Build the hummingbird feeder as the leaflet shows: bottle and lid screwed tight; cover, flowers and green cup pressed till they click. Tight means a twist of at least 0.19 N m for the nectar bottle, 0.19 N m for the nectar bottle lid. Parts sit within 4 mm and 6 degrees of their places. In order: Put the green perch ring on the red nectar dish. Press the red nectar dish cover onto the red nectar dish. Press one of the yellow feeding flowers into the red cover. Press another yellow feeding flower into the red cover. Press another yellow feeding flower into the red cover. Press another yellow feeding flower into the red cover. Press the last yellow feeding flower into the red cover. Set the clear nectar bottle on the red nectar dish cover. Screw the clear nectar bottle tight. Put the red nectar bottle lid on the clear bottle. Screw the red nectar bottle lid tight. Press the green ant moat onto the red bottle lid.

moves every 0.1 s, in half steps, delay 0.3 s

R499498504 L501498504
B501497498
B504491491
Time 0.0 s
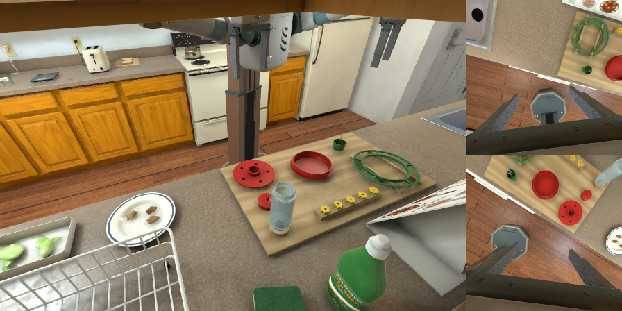C537 R514553440500600500431500428128e433505461 L642558476500600500431500428128e669502556

B507482482
B511472473
B514462466
B517454458
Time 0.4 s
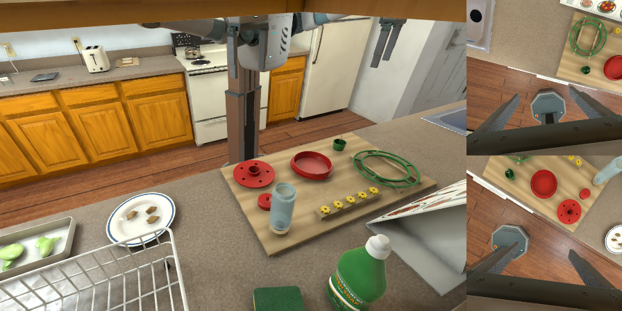C537 R511553439500600500429500429128e432505460 L640557473500600500429500429128e669502554

B519448452
B521443446
L497496505 B522439442
B523436440
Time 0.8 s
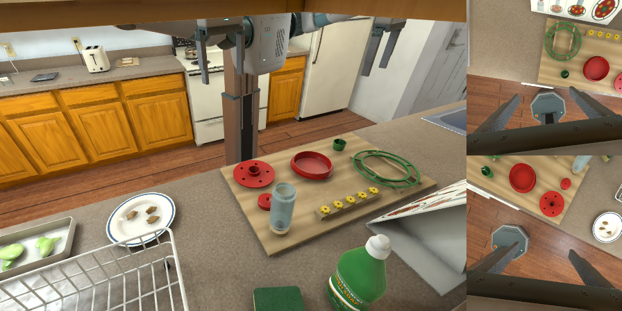C537 R487553426500600500422500437128e413505456 L620558446500600500422500437128e658502527

B523435439
B523435439
B522437441
B521441445
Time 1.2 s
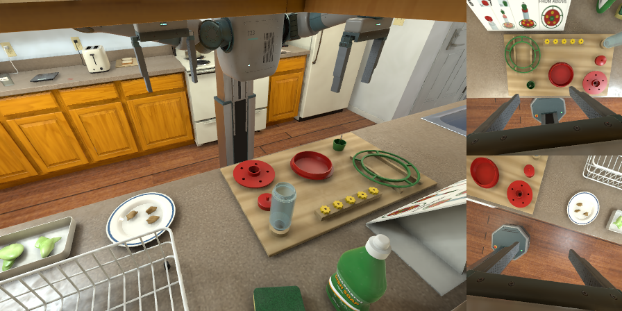C537 R449553412500600500413500451128e382506454 L582558409500600500413500451128e634502484

B520446449
B518452455
B515459462
B512468469
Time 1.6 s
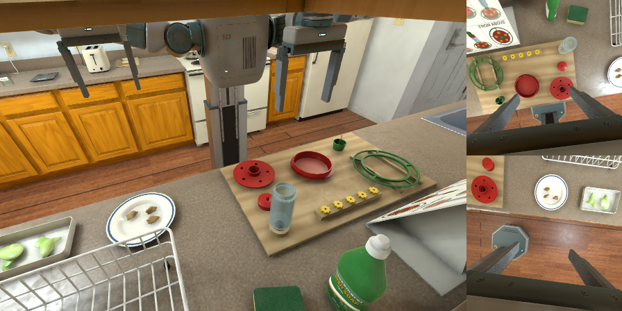C537 R408554404500600501406501466128e348505457 L539558379500600501406501466128e603502443

B509477477
B506487487
hold
hold
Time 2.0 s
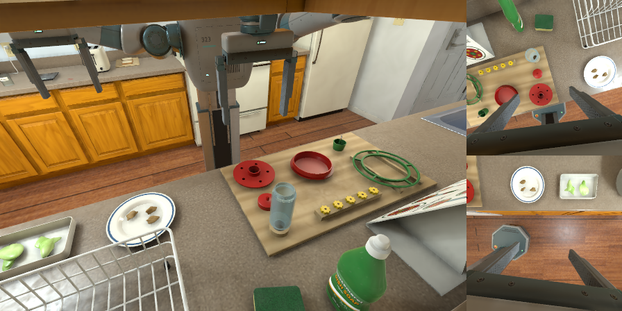C537 R382554403501600500403501476128e327505463 L510558364501600500403501476128e578502420

R505496503
hold
hold
hold
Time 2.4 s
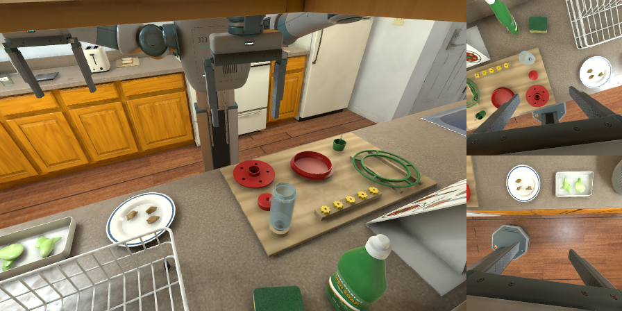C537 R380553403500600500403500478128e323504464 L507557363500600500403500478128e573502415

hold
hold
hold
hold
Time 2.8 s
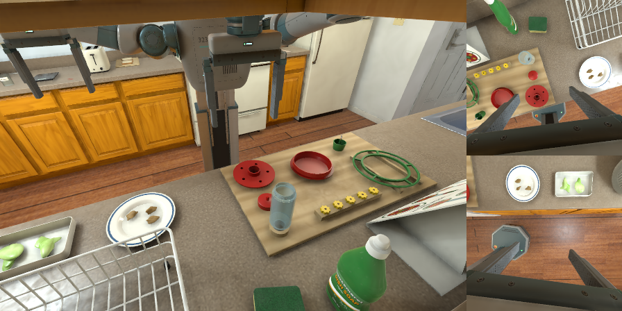C537 R379554403500600500403500478128e323505464 L506558362500600500403500478128e573502415

hold
hold
L514506507
L532514513
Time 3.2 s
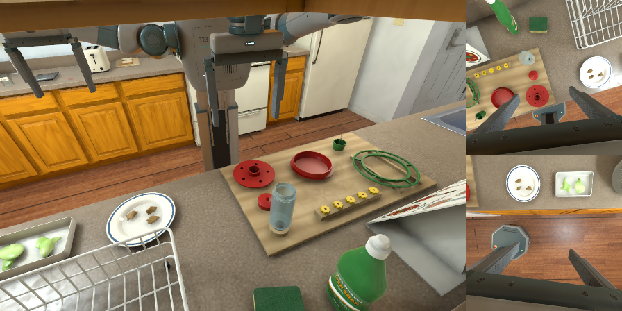C537 R379553403500600500403500478128e323505464 L507558363500600500403500478128e573502415

L559528521
L581542528
L599554536500502500500
L612560539500504500500e604540538
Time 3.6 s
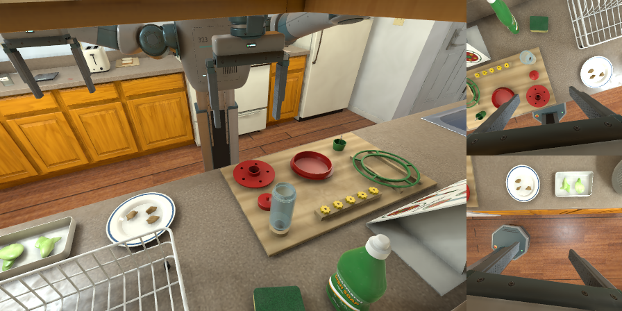C537 R379553403500600500403500478128e323505464 L509559363500600500403500478128e574503415

L617564541500506500500e608538548
L621566542500506500460
L622566544500508500460
L624568544500508500460
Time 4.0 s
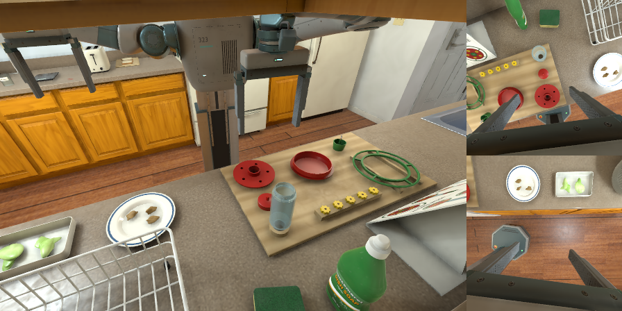C537 R379553403500600500403500478128e323505464 L523567368500600500402500479128e588508420

L624568544500508500460
L624568544502508500460
L624568544502508500460
L621568542502508500468e582540577
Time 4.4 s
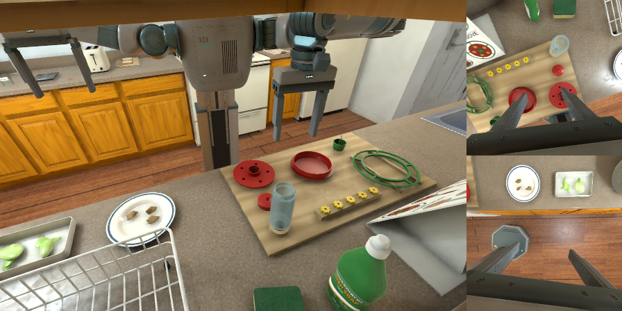C537 R379553403500600500403500478128e323505464 L539576373500600499402500482088e605514429

L621568542500508500500
L623568542500508500500
L622568544500508500500
L624568544500508500500
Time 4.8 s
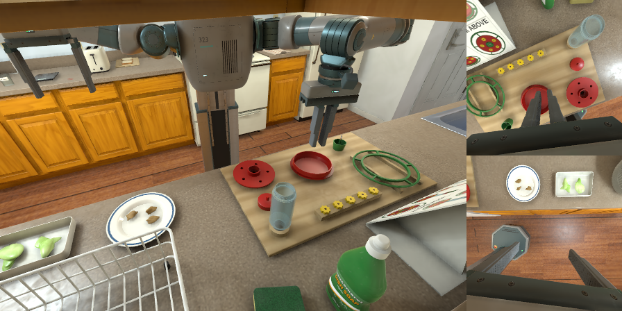C537 R379553403500600500403500478128e323505464 L560588380500600500401500487016e619522440

L624568544500508500500
L621566541500508498500e551528582
L613562540500508498500
L601556535500508498500
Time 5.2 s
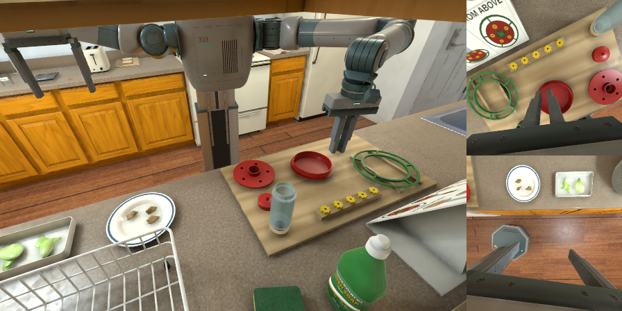C537 R379553403500600500403500478128e323505464 L579599387499600500400499491016e630528453

L586552531
L568548525500506500500
L547542517
L528534512
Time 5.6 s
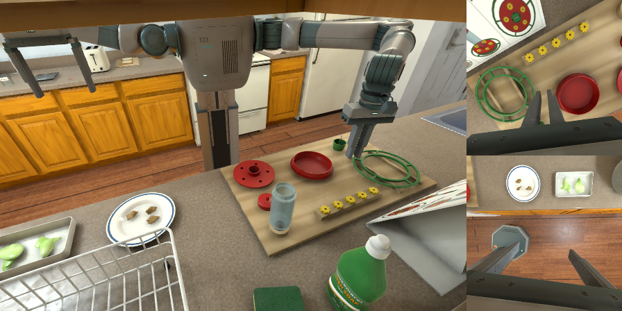C537 R379553403500600500403500478128e323505464 L596608393500600500400500496016e637532465

L512522505
hold
L503504503
hold
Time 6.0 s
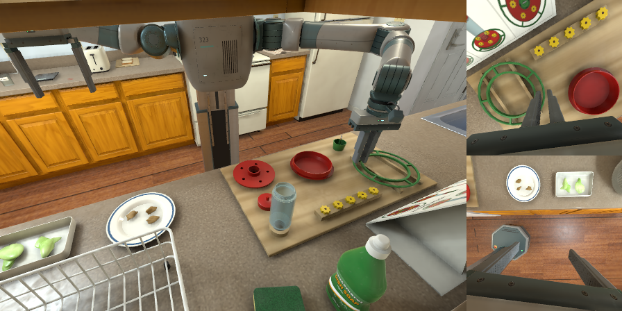C537 R379553403500600500403500478128e323505464 L603615395500600500400500498016e640535471

hold
hold
hold
hold
hold
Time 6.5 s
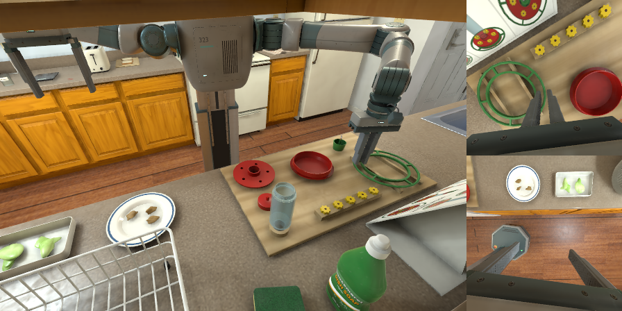C537 R379553403500600500403500478128e323505464 L603616395500600500400500498016e640536471

L501496504
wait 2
L499508502
L499520502
L499534502
L500540502
L500536500
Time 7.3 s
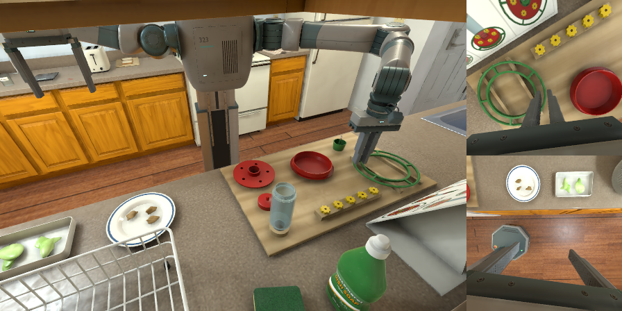C537 R379553403500600500403500478128e323505464 L603616395500600500400500498016e640536472

L500528502
L500518502
hold
hold
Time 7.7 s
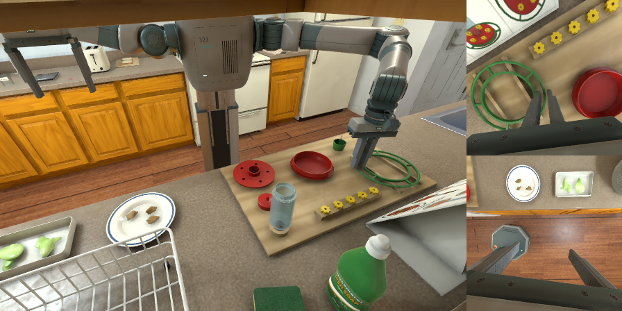C537 R379553403500600500403500478128e323505464 L603622395500600500400500498016e639538471

L500500502500500500484
hold
hold
hold
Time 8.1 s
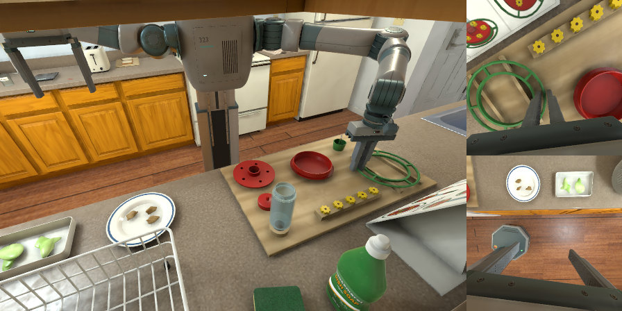C537 R379553403500600500403500478128e323505464 L603624395500600500400500498016e639540471

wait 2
L500484502
L496468501
L476450495e494478485
L449440492e489472474
L417444487e478476452
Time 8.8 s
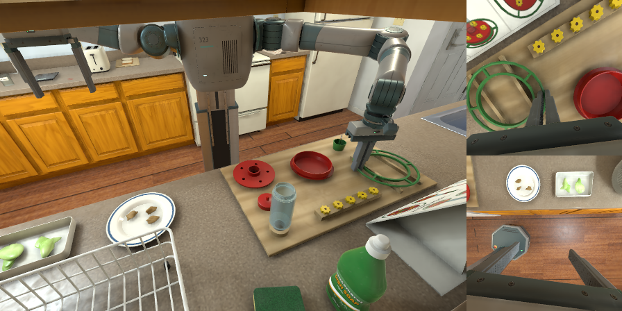C537 R379553403500600500403500478128e323505464 L603623395500600500400500498006e639540471

L389452484e467482434
L374462481e458484420
L366470483500502500500e453488417
L365478494e450490420
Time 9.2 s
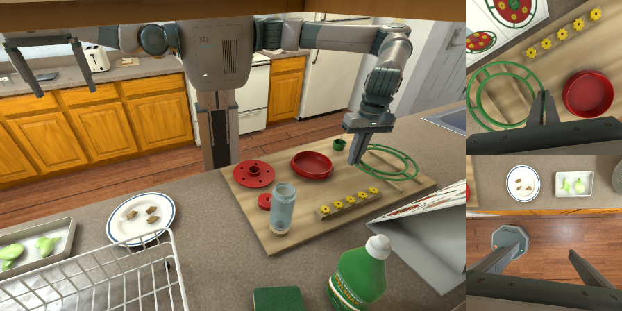C537 R379553403500600500403500478128e323505464 L598616394500600500400500498006e638536468

L362488509
L366498524
L369506536
L380510541
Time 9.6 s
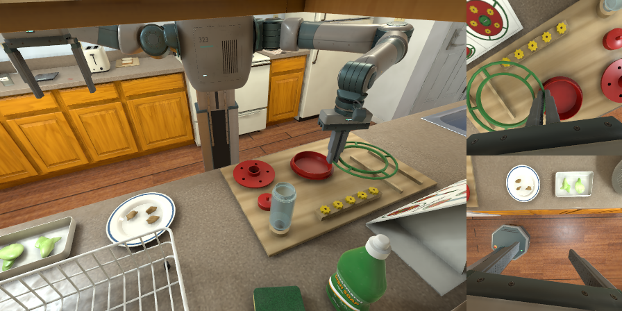C537 R379553403500600500403500478128e323505464 L575611391500600500400500498006e632534456

L393510543500502502500
L411510538
L426512533e463504460
Re502496500 L448514523e472506470
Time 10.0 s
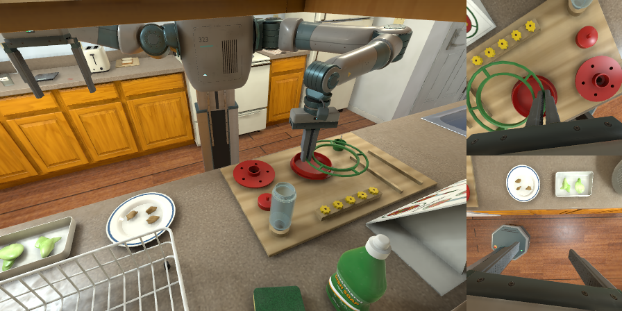C537 R379553403500600500403500478128e323505464 L555612395501600500400501498006e625535446

L465516517
hold
hold
L499502504
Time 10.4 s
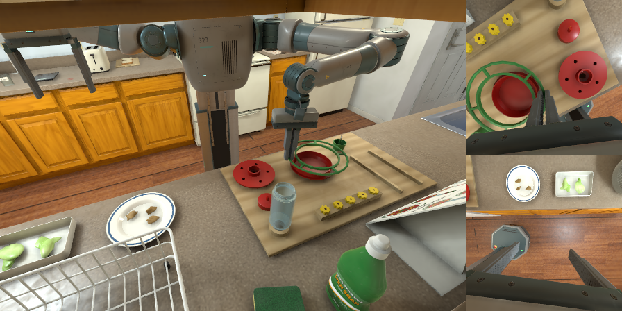C537 R379553403500600500403500478128e323505464 L544614400500600500400500499006e619536439

hold
hold
L500510502
L500522502
L500534502
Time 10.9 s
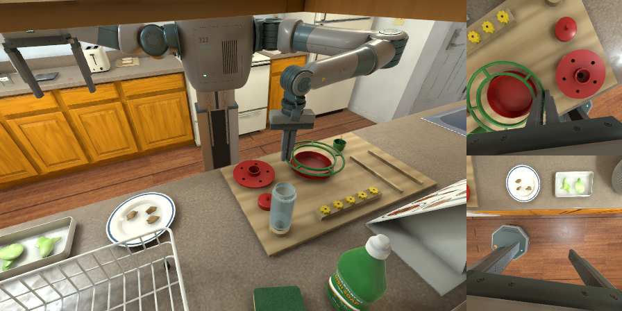C537 R379553403500600500403500478128e323505464 L542615400500600500400500499006e618537438

L503538503
L502536501498502499500
L503530503
hold
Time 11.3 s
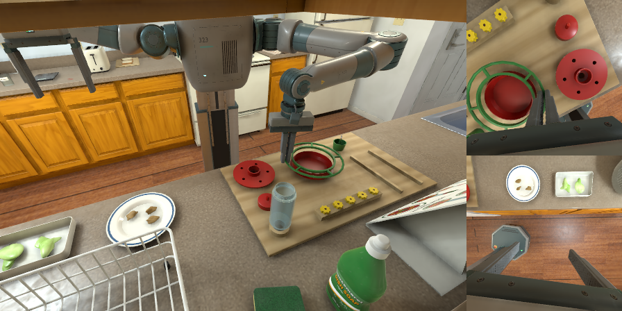C537 R379553403500600500403500478128e323505464 L542618400500600500400500499006e618538438

hold
L500502502
hold
hold
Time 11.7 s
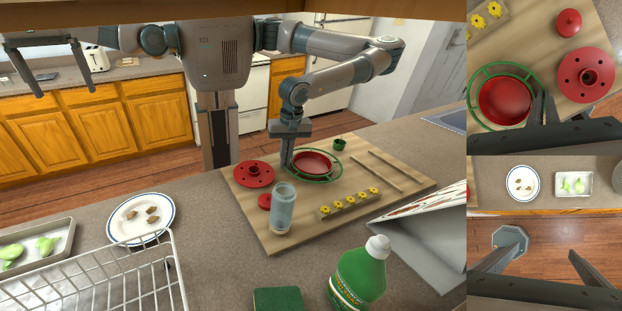C537 R379553403500600500403500478128e323505464 L542623400500600500400500500006e617542438

L502500501500500502510
L502496501
L503482503
L499464502500498500500
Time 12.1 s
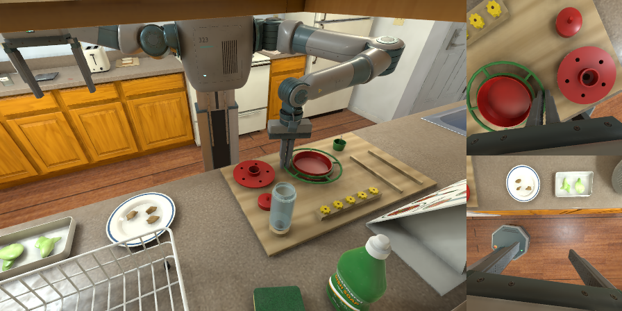C537 R379553403500600500403500478128e323505464 L542623400500600499400500500007e617542438

L490438500
L474420494500496500540
L441428486500494500540e449458453
L408452477500492500518e424472432
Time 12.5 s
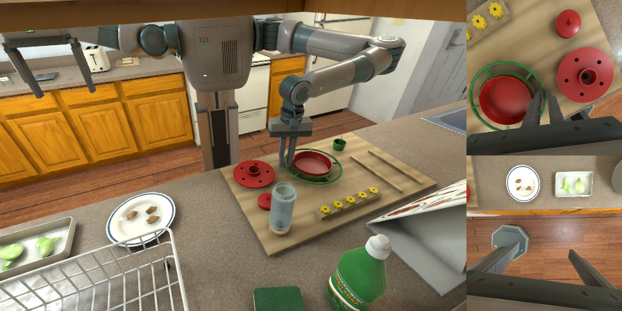C537 R379553403500600500403500478128e323505464 L542621400500600500400500500016e618541438

L388480472500492500500e407488422
L386500470500492500500
L399510475500492500500
L419516481
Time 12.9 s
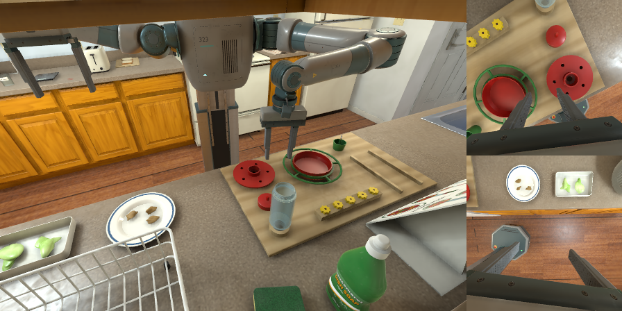C537 R379553403500600500403500478128e323505464 L533611398500600500400500496064e613535433

L446522489500494502500
L468524495
L485520499
hold
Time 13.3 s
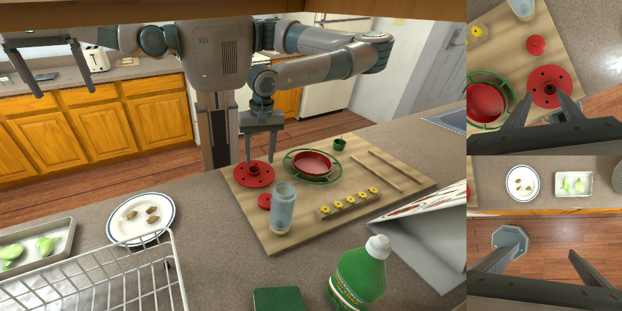C537 R379553403500600500403500478128e323505464 L518613393501600500400501493064e599536422

L500504500498500500500
hold
L500498502
hold
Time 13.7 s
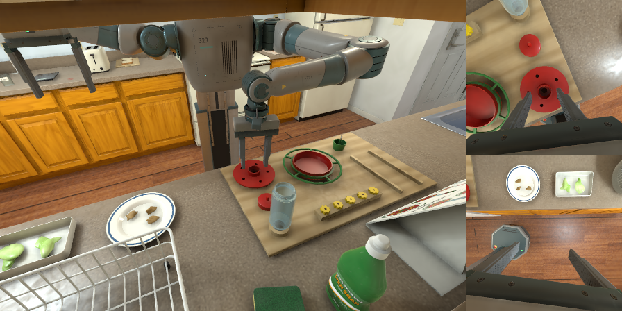C537 R379553403500600500403500478128e323505464 L515616393500600501400500491064e595538420

L500500502
L500514502
L501528504
L501536504
L503536503
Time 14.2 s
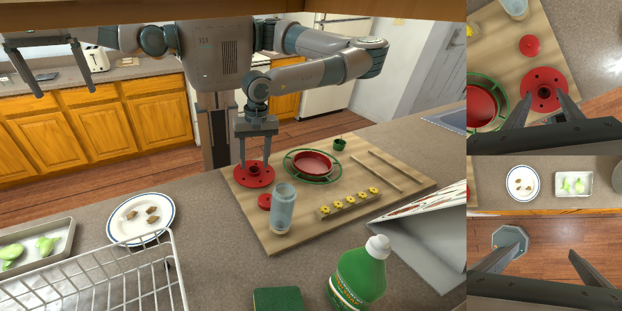C537 R379553403500600500403500478128e323505464 L515616392500600500400500491064e595539420

hold
L502514501
hold
L501500504500500500460
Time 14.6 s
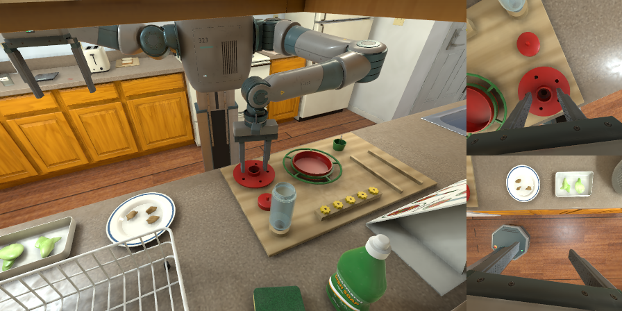C537 R379553403500600500403500478128e323505464 L515620392500600500400500491064e595542420

L501500504500500500460
L501498504500500500460
L501498504500500500490
L501498504500500500490
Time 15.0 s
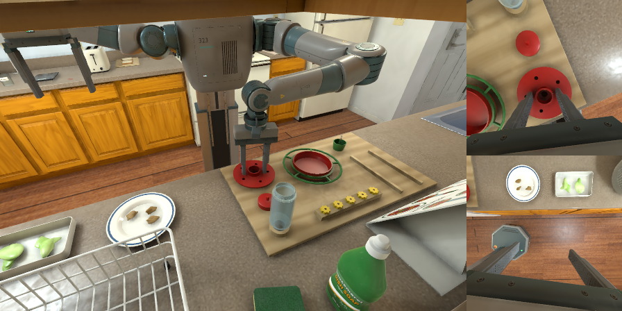C537 R379553403500600500403500478128e323505464 L515622392500600500400500491044e595543420

L500498502500500500490
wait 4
L502484501
L505466503
L520444505e518458508
L541432509e538452520
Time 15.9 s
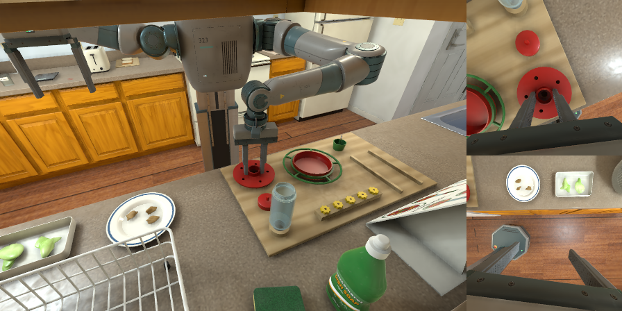C537 R379553403500600500403500478128e323505464 L515622392500600500400500491043e595543420

L578440514
L608458519
L629478522
L640488524
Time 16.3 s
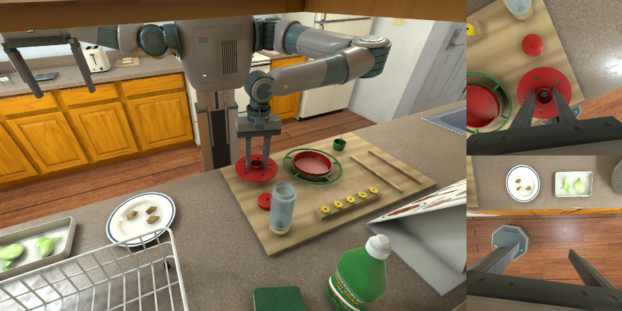C537 R379553403500600500403500478128e323505464 L518615393500600500400500491043e597538421

L641494523e600490589
L639496522
L629498522500502498500
L618498521
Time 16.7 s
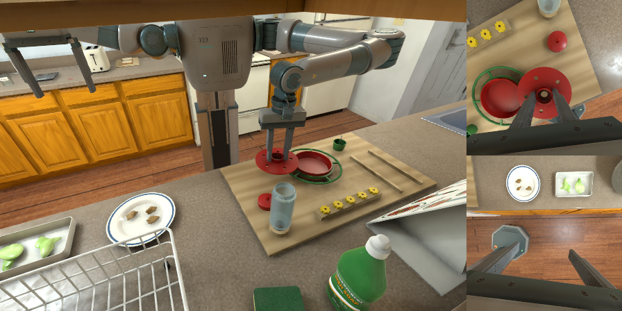C537 R379553403500600500403500478128e323505464 L537611396499600500400499491043e611535432

L601500519
L586502514
L563508512
L541512509
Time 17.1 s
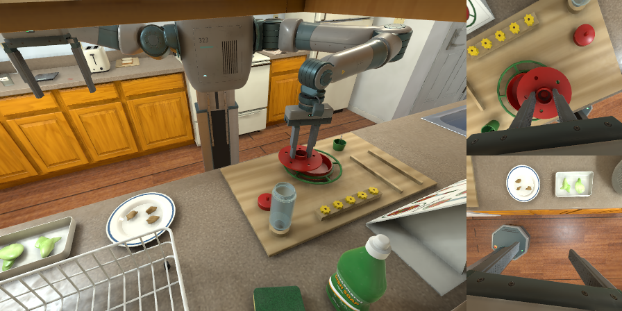C537 R379553403500600500403500478128e323505464 L556611399500600500400500492043e625534446

L522510505
L511506503
hold
hold
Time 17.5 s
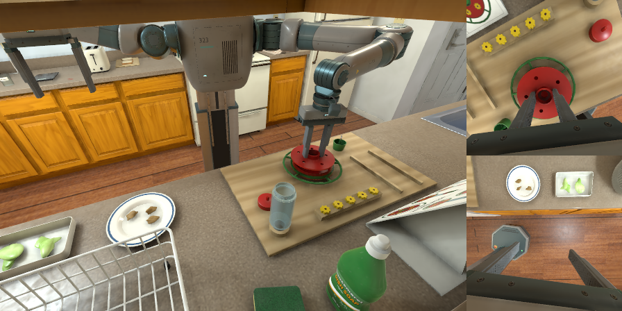C537 R379553403500600500403500478128e323505464 L565612400500600500400500492043e631535454

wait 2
L500500502
L500502502
L500506502
L500510502
L500512502
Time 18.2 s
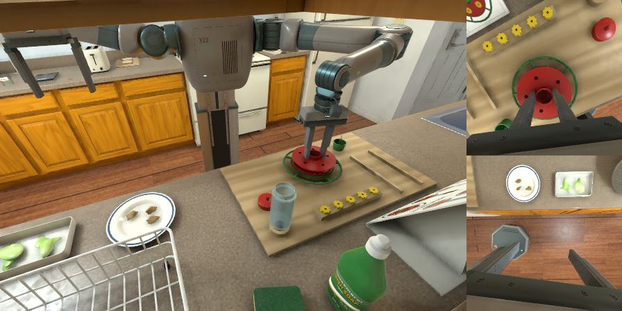C537 R379553403500600500403500478128e323505464 L567613400500600500400500492043e631535455

L500514502
L500514502
L500514502
L501514504
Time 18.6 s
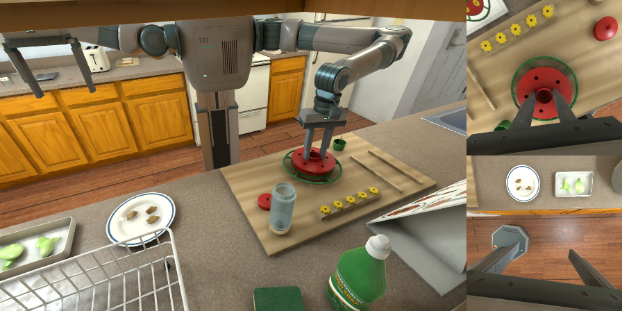C537 R379553403500600500403500478128e323505464 L567615400500600500400500492043e631536455

L501514504
L501518504
L501522504500500500500e497506497
L501526504
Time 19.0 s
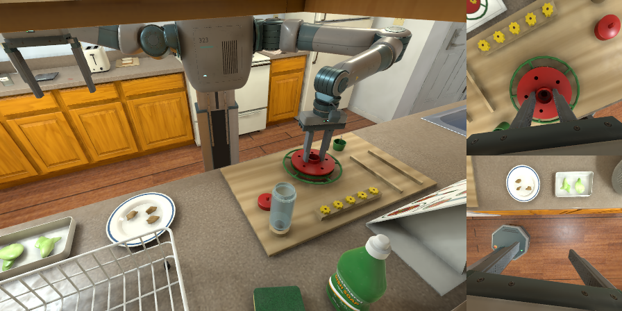C537 R379553403500600500403500478128e323505464 L567616400500600500400500492043e631537455

L501532504
L500534502
L500536502
L502500501500500500500
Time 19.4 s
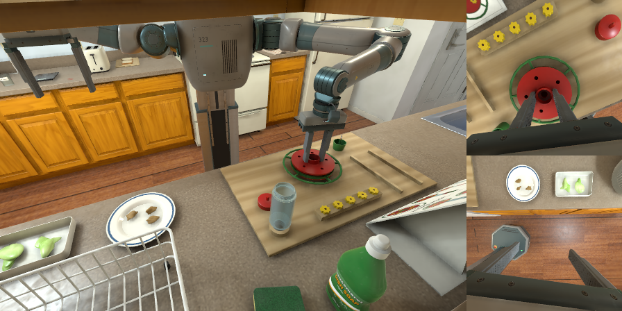C537 R379553403500600500403500478128e323505463 L567617400500600499400500492043e631537455

hold
hold
hold
hold
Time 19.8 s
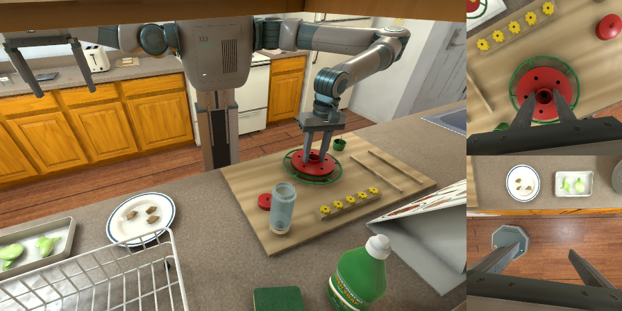C537 R379553403500600500403500478128e323505463 L567617400500600499400500492043e631538455

hold
L500498502
hold
hold
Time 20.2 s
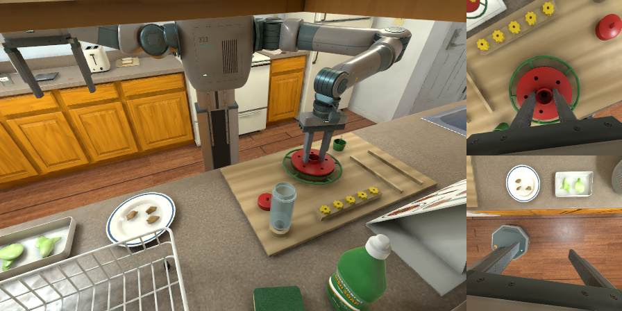C537 R379553403500600500403500478128e323505464 L567617400500600499400500492043e631538455

hold
L501500504500500500513
L502500501502500500500
L503498489
L507496471
L513492443500502500500
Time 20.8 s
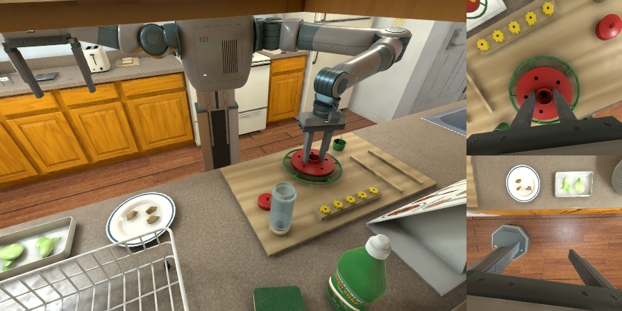C537 R379553403500600500403500478128e323505464 L567617400500600499400500492055e631537455

L517490418500504500477
L524486395
L531484381498504500500
L550484383498504500500e464494455
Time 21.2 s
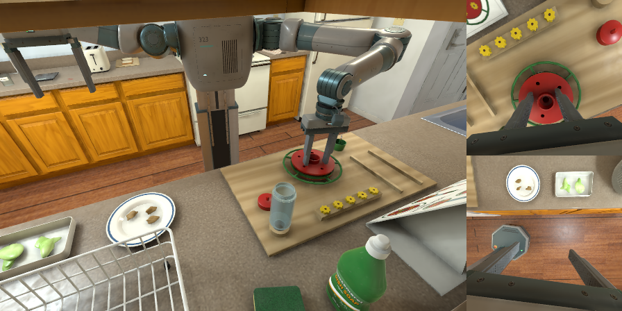C537 R379553403500600500403500478128e323505464 L568617395500600501400500492056e630537453

L571486394498506500500e474492467
L598490419498506500500e488492484
L616494445498506499500
L621496466498506499500
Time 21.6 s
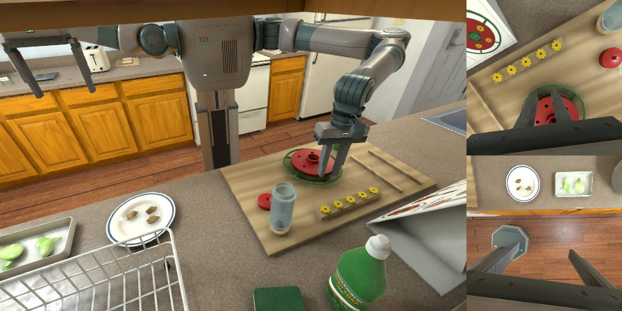C537 R379553403500600500403500478128e323505464 L573615378500600501400500494033e624537446

L617500480498506499500
L600504486
L582510490500504498500
L554516495
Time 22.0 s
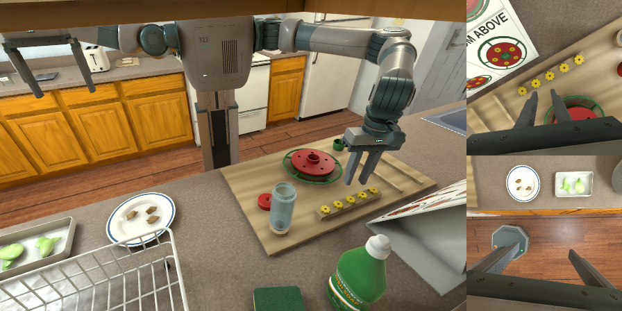C537 R379553403500600500403500478128e323505464 L589614368500600501400500498033e624536445

L533520498
L516516500498502500500
hold
hold
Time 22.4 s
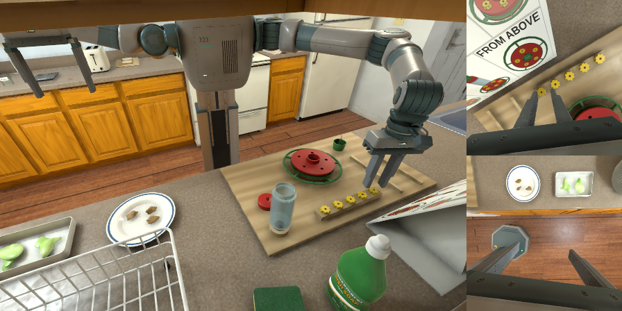C537 R379553403500600500403500478128e323505464 L601616367500600501400500500033e626537447

L500500502500500500500
L500498502
hold
L500500502
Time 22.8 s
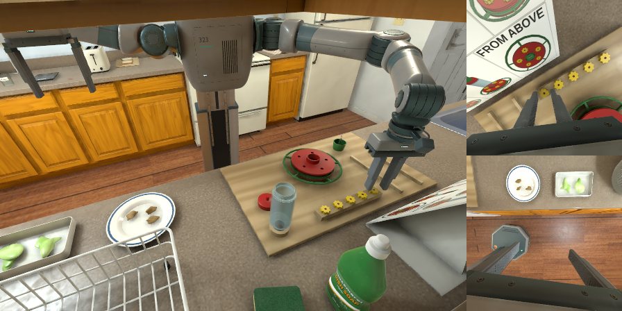C537 R379553403500600500403500478128e323505464 L603617366500600500400500501033e626539448

L500508502
L501518504
L501524504
L501524504
